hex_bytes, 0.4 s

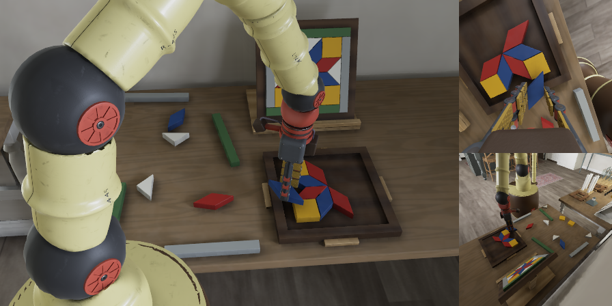R 138 786 699, -2 100 0, -31 -1 -95, 38. Base. Camera 870, 0 70 72, 100 0 0

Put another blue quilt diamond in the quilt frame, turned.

C085C48307F980A58AC19800800800
